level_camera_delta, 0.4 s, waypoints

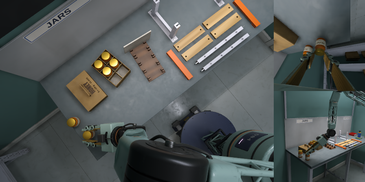R -249 1008 -125, -73 68 -6, 8 0 -100, 44. Camera 1104, 0 99 10, 100 0 0

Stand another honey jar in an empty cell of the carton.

R508455515500500500490
